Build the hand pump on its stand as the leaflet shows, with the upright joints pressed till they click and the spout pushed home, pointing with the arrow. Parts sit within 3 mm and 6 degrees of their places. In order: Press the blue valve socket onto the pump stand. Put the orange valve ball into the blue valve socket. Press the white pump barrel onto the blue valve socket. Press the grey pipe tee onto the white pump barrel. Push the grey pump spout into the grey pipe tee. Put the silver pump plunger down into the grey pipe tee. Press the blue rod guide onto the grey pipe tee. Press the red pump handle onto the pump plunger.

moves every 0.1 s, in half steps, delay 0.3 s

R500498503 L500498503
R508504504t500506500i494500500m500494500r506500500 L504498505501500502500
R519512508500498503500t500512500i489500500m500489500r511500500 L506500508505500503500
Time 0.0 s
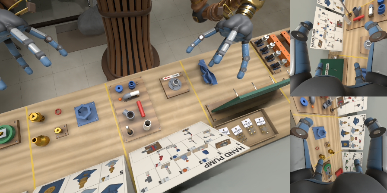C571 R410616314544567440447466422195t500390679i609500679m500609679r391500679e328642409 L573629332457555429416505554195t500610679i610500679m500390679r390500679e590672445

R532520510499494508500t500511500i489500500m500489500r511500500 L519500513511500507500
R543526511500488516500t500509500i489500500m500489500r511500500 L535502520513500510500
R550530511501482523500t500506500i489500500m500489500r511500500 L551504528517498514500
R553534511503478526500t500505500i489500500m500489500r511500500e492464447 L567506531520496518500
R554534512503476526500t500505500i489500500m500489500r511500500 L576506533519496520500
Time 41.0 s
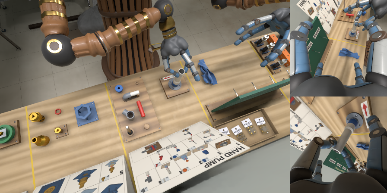C571 R548664338539572443583499556024t500479677i617500677m498523677r384500677e428613330 L620634352438559448422447534195t500610679i610500679m500390679r390500679e612655454

Rt500508496i498500500m502481490r501500500
Rt500471509i496500501m502523508r503500501
Rt500434508i495500501m502557509r505500501
Rt500420501i495500501m502583502r504500501
Rt500442494i497500501m501562496r503500501
Rt500472493m500538492
Rt500492497m500516495
Rt500496498
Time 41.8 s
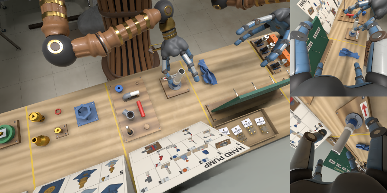C571 R548665338539573443583499556132t500419687i611500678m500571687r389500678e428614330 L621634352438559448422447534195t500610679i610500679m500390679r390500679e612655454

Rt500497499
Rt500498499
R495496504t500507500i496500500m500497500r504500500
R492486512t500513500i490500500m500491500r510500500e502490496
R484472521t500512500i489500500m500489500r512500500
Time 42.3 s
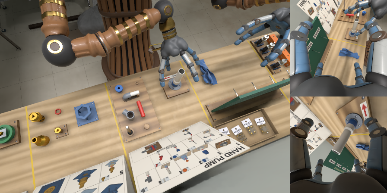C571 R548665338539573443583499556195t500391679i610500679m500609679r390500679e428614330 L620634353438559448422447534195t500610679i610500679m500390679r390500679e612655454

R473460527501500502500t500508500i489500500m500489500r511500500
R461454522505502503500t500505500i489500500m500490500r511500500
R447456502512504505500t500504500i489500500m500489500r511500500
R434464479518504506500t500505500i489500500m500489500r511500500
R423474454523506509500t500506500i489500500m500489500r511500500e420482491
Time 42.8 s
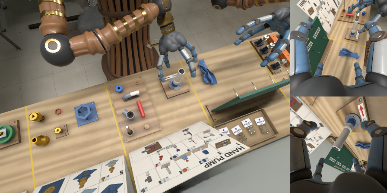C571 R545660342539573443583499556174t500404679i598500679m500597679r403500679e427612329 L620634353438559448422447534195t500610679i610500679m500390679r390500679e612655454

R422484437525508511500t500507500i489500500m500489500r511500500e417478493
R425492427525508511500t500508500i489500500m500489500r511500500e420486501
R426498426523508512500t500508500i489500500m500489500r511500500
R429502423523508512500t500509500i489500500m500489500r512500500
R431506422523508512500t500509500i488500500m500488500r512500500
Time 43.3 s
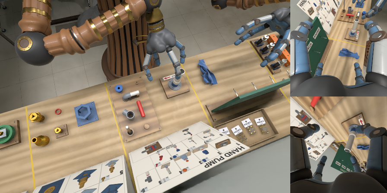C571 R527652334531584455586496551149t500413679i581500679m500581679r420500679e410607327 L620634352438559448422447534195t500610679i610500679m500390679r390500679e612655454

R432510421523508512500t500509500i488500500m500488500r512500500
R434516422523508512500t500509500i488500500m500488500r512500500
R435522424524508514500t500511500i487500500m500487500r512500500e480488501
R438526424521508513500t500512500i487500500m500487500r513500500e489488499
R442534426520508515500t500512500i487500500m500487500r513500500e499494498
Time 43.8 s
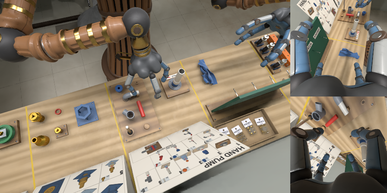C571 R508654313518595473590495544118t500427679i564500679m500564679r437500679e392606329 L620634353438559448422447534195t500610679i610500679m500390679r390500679e612655454

R445544434519508513500t500513500i487500500m500487500r513500500e509500498
R458550449516508510500t500513500i494500500m500494500r506500500
R472550466512506508500t500513499i494500499m500493499r506500499
R484540484505504506500t500510499i498500499m500497499r502500499
R493526498t500508497i484500495m500484495r516500495
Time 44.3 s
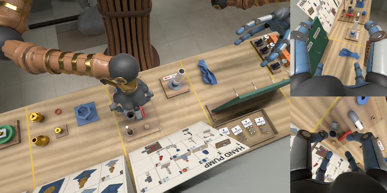C571 R491663293505600494593498537081t500444679i545500679m500545679r455500679e389604329 L620634352438559448422447534195t500610679i610500679m500390679r390500679e612655454

R497512503498500501500t500502500i498500500m500499500r501500500
Rt500502500i498500499m500497499r502500499
Rt500512496i487500494m500486494r513500494
Rt500501501i504500501m500503501r497500501
R498502501t500501502i503500503m500503503r497500503
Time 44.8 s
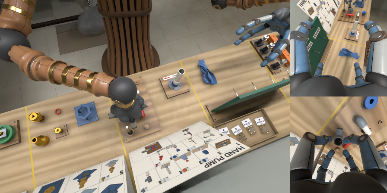C571 R487673289500600500594500534054t500460677i533500677m500533677r467500677e391607330 L620634353438559448422447534195t500610679i610500679m500390679r390500679e612655454

R497512500t500498501i503500502m500503502r497500502
R497526500500502500500t500508496i487500495m500487495r512500495
R498538501t500500501i501500500m500501500r499500500
R500542503t500504500i496500499m500496499r504500499e505518506
R498534501499500498500t500496503i509500504m500510504r491500504e503510503
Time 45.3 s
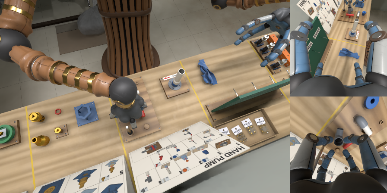C571 R487674288500600500594500534051t500463678i535500678m500534678r465500678e391608330 L620634353438559448422447534195t500610679i610500679m500390679r390500679e612655454

R497522503t500498501m500506502e501506502
R497510503m500506502r494500502e504508502
Ri502500501r498500501
hold
R498498501
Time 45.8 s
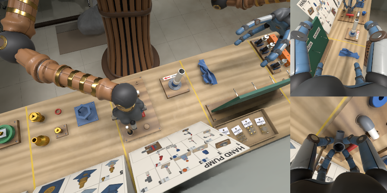C571 R487684288500600500594500533049t500465679i534500678m500533678r466500678e391612331 L620634352438559448422447534195t500610679i610500679m500390679r390500679e612655454

Rt500504500i496500500m500497500r504500500
Rt500505500i494500500m500496500r505500500
Rt500505500m500495500r505500500
Rt500505500i494500500m500495500r505500500
Rt500505500i494500500m500495500r505500500
Rt500505500i494500500m500495500r505500500
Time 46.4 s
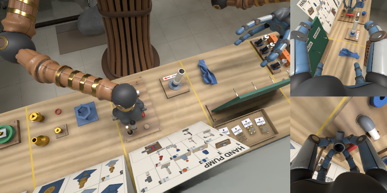C571 R487684288500600500594500533045t500468679i532500679m500533679r468500679e391612331 L620634352438559448422447534195t500610679i610500679m500390679r390500679e612655454

Rt500503500i499500499m500495500r506500500
Rt500508496i487500494m500489495r512500495
Rt500519489i471500483m500473484r527500484
Rt500522487i467500480m500469480r531500480
Rm500470482r530500481
Rr529500482
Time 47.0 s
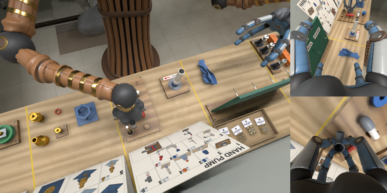C571 R487684288500600500594500533035t500473679i528500679m500528680r473500680e391612331 L620634353438559448422447534195t500610679i610500679m500390679r390500679e612655454

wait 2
R498494501
R500478503
R505460509500498500500
R519442520500490500500
R535430530500480500500t500522487i466500479m500468480r532500479
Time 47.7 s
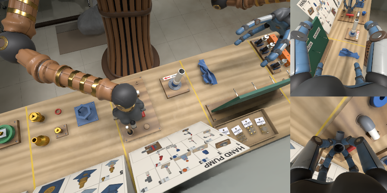C571 R487684288500600500594500533033t500474678i526500679m500527678r474500679e391612331 L620634353438559448422447534195t500610679i610500679m500390679r390500679e612655454

R549424540500472500500t500525485i462500475m500464476r536500476e538456480
R558424548500468500500t500528482i458500471m500460472r539500472e545454479
R562426553500468500500r540500472e552456481
R563430554501468502500
R567434556501468502500
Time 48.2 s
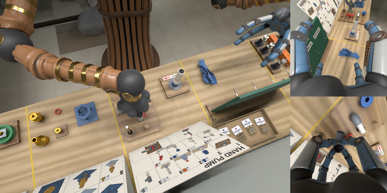C571 R493670293500600500590500543032t500474678i526500679m500526678r474500678e396605328 L620634353438559448422447534195t500610679i610500679m500390679r390500679e612655454

R570440559502468499500
R571444561502468499500
R572450562500468500500e574468496
R576456564500468500500e580468499
R577462566502468499500e583476504
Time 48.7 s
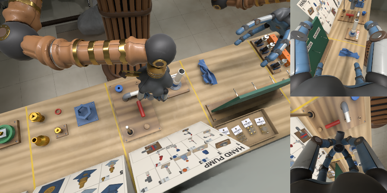C571 R513650309500600500571500570032t500475678i526500679m500526678r474500678e411594324 L620634352438559448422447534195t500610679i610500679m500390679r390500679e612655454

R579470567502468499500e584482508
R577480566500468500500e585484513
R570496559500472500500e577490515
R555506548499480498500
R534514532500488497500
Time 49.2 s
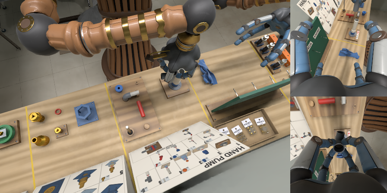C571 R535639326500600500546500589032t500475678i526500679m500526678r474500678e432586324 L620634353438559448422447534195t500610679i610500679m500390679r390500679e612655454

R516516516
R502510506
hold
hold
hold
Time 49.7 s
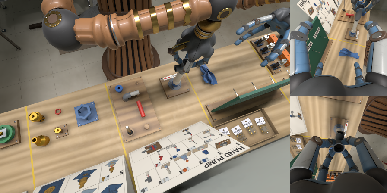C571 R548641337500600500530500595032t500475678i526500679m500526678r474500678e446586327 L621634353438559448422447534195t500610679i610500679m500390679r390500679e612655454

R500500503498496501500
R500502503498494501500i458499471m501460472
R497504503
R497508503
R497508503
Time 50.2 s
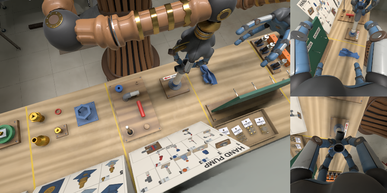C571 R549642337499600500529500596032t500475678i526500679m500526678r474500678e446587327 L620634353438559448422447534195t500610679i610500679m500390679r390500679e612655454

R497508503
R497510503
R498510501
R498510501
R497510503
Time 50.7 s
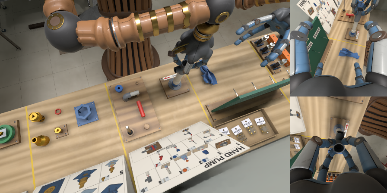C571 R549644337499600500528500596032t500475678i526500679m500526678r475500678e446588328 L620634352438559448422447534195t500610679i610500679m500390679r390500679e612655454

R497506503
hold
hold
hold
R497500500
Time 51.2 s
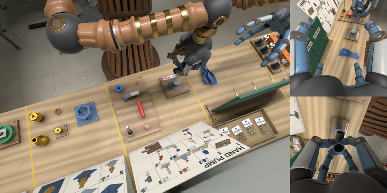C571 R549647337499600500528501596032t500475678i526500679m500526678r475500678e446590328 L620634353438559448422447534195t500610679i610500679m500390679r390500679e612655454

R497502500
R496504501
R497506503
R497508503
R497510503
R498514501
R498518501
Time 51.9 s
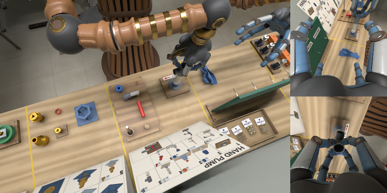C571 R548648337499600500528500596032t500475678i526500679m500526678r475500678e445591328 L620634353438559448422447534195t500610679i610500679m500390679r390500679e612655454

R497522503
R497524503
R496518501
R496514501e503500500
R498510501
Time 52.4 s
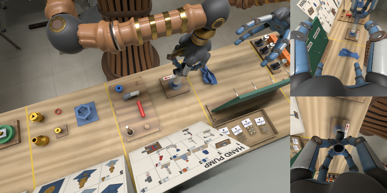C571 R548649337500600499528501596032t500475678i526500678m500526678r475500678e445591328 L620634353438559448422447534195t500610679i610500679m500390679r390500679e612655454

hold
R497510503
hold
hold
R498498501
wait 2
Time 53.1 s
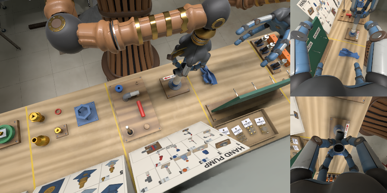C571 R548649337499600500528501596032t500475678i526500678m501526678r475500678e445590328 L620634353438559448422447534195t500610679i610500679m500390679r390500679e612655454

hold
R497498503
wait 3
Rt500524485i463500476m499465477r535500477
R498504501t500511495i483500492m500484492r516500492
R498510501t500499500i500500501m500500501r500500501
